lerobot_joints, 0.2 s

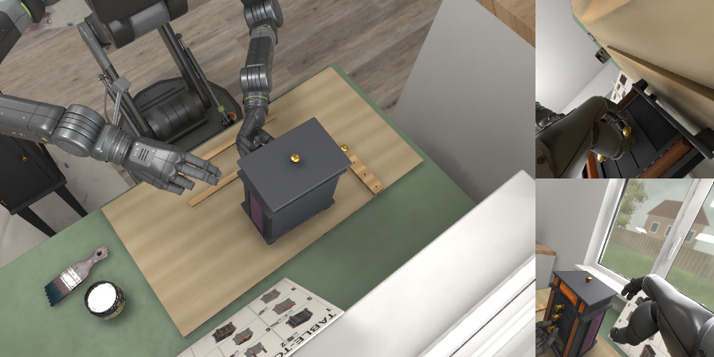R joints 97 58 -85 94 94 -26 16, 618 -190 1088, 35 50 -79, 79 29 53, 60, tips 15 9 125, 24 84 125, 7 84 126, -10 40 66, -22 39 59. L joints 30 11 -38 96 13 -25 -86, 606 -12 897, 100 1 0, -1 98 17, 19, tips 15 -30 124, 23 -64 125, 6 -63 125, -10 -40 66, -22 -39 59. Torso joints 256. Base. Camera 1002 -327 1887, -34 26 -90, 59 80 1
{"right_j1.pos": 97.1, "right_j2.pos": 58.0, "right_j3.pos": -85.1, "right_j4.pos": 94.3, "right_j5.pos": 93.6, "right_j6.pos": -25.5, "right_j7.pos": 16.4, "right_grip.pos": 63, "right_thumb_x.pos": 14.5, "right_thumb_y.pos": 9.0, "right_thumb_z.pos": 124.7, "right_index_x.pos": 23.7, "right_index_y.pos": 84.4, "right_index_z.pos": 125.5, "right_middle_x.pos": 6.8, "right_middle_y.pos": 83.9, "right_middle_z.pos": 125.6, "right_ring_x.pos": -9.7, "right_ring_y.pos": 40.4, "right_ring_z.pos": 66.0, "right_little_x.pos": -21.7, "right_little_y.pos": 39.3, "right_little_z.pos": 59.3, "left_j1.pos": 29.9, "left_j2.pos": 11.2, "left_j3.pos": -38.5, "left_j4.pos": 96.3, "left_j5.pos": 12.7, "left_j6.pos": -25.5, "left_j7.pos": -85.9, "left_grip.pos": 19, "left_thumb_x.pos": 15.3, "left_thumb_y.pos": -30.2, "left_thumb_z.pos": 124.2, "left_index_x.pos": 23.3, "left_index_y.pos": -63.9, "left_index_z.pos": 125.3, "left_middle_x.pos": 5.8, "left_middle_y.pos": -63.5, "left_middle_z.pos": 125.0, "left_ring_x.pos": -10.1, "left_ring_y.pos": -40.4, "left_ring_z.pos": 65.8, "left_little_x.pos": -21.5, "left_little_y.pos": -39.0, "left_little_z.pos": 59.5, "t1.pos": 256.0, "forward.pos": 0.0, "left.pos": 0.0, "turn_left.pos": 0.0}

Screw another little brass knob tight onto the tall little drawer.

{"right_j1.pos": 97.1, "right_j2.pos": 58.0, "right_j3.pos": -85.1, "right_j4.pos": 94.3, "right_j5.pos": 93.5, "right_j6.pos": -25.5, "right_j7.pos": 16.5, "right_grip.pos": 63, "right_thumb_x.pos": 14.5, "right_thumb_y.pos": 9.1, "right_thumb_z.pos": 124.8, "right_index_x.pos": 23.6, "right_index_y.pos": 84.5, "right_index_z.pos": 125.5, "right_middle_x.pos": 6.8, "right_middle_y.pos": 84.0, "right_middle_z.pos": 125.6, "right_ring_x.pos": -9.7, "right_ring_y.pos": 40.4, "right_ring_z.pos": 66.1, "right_little_x.pos": -21.5, "right_little_y.pos": 39.2, "right_little_z.pos": 58.8, "left_j1.pos": 29.9, "left_j2.pos": 11.2, "left_j3.pos": -38.6, "left_j4.pos": 96.1, "left_j5.pos": 12.6, "left_j6.pos": -25.1, "left_j7.pos": -86.1, "left_grip.pos": 19, "left_thumb_x.pos": 15.5, "left_thumb_y.pos": -30.8, "left_thumb_z.pos": 124.2, "left_index_x.pos": 23.3, "left_index_y.pos": -64.0, "left_index_z.pos": 125.3, "left_middle_x.pos": 5.8, "left_middle_y.pos": -63.6, "left_middle_z.pos": 124.9, "left_ring_x.pos": -10.1, "left_ring_y.pos": -40.5, "left_ring_z.pos": 65.6, "left_little_x.pos": -21.1, "left_little_y.pos": -39.0, "left_little_z.pos": 59.3, "t1.pos": 256.0, "forward.pos": 0.2, "left.pos": 0.1, "turn_left.pos": 0.0}
